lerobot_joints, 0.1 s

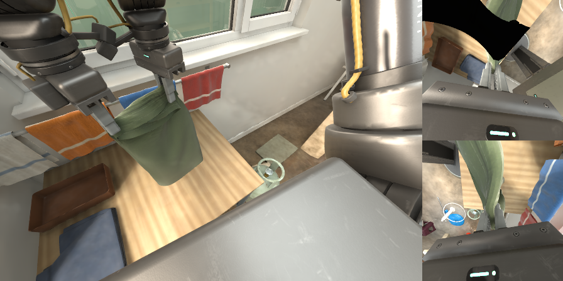R joints 139 8 -111 100 -68 46 63, 459 -65 496, 0 0 -100, 88 48 0, 9. L joints 140 13 -98 114 -71 46 134, 382 71 514, 0 0 -100, -87 -49 0, 8. Torso joints 795. Base. Head -25 53. Camera 118 -32 723, 55 -26 -79, -42 -91 0
{"right_j1.pos": 139.2, "right_j2.pos": 7.9, "right_j3.pos": -111.3, "right_j4.pos": 100.1, "right_j5.pos": -67.6, "right_j6.pos": 45.6, "right_j7.pos": 63.2, "right_grip.pos": 9, "left_j1.pos": 140.3, "left_j2.pos": 13.1, "left_j3.pos": -98.0, "left_j4.pos": 113.9, "left_j5.pos": -71.2, "left_j6.pos": 46.2, "left_j7.pos": 134.3, "left_grip.pos": 7, "t1.pos": 795.4, "forward.pos": 0.0, "left.pos": 0.0, "turn_left.pos": 0.0, "pan.pos": -25.0, "tilt.pos": 52.6}

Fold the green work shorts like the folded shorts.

{"right_j1.pos": 139.3, "right_j2.pos": 7.9, "right_j3.pos": -111.2, "right_j4.pos": 100.3, "right_j5.pos": -67.6, "right_j6.pos": 45.6, "right_j7.pos": 63.3, "right_grip.pos": 5, "left_j1.pos": 140.3, "left_j2.pos": 13.3, "left_j3.pos": -97.9, "left_j4.pos": 114.2, "left_j5.pos": -71.3, "left_j6.pos": 46.2, "left_j7.pos": 134.5, "left_grip.pos": 6, "t1.pos": 795.4, "forward.pos": 0.7, "left.pos": 0.0, "turn_left.pos": 6.6, "pan.pos": -25.0, "tilt.pos": 52.6}
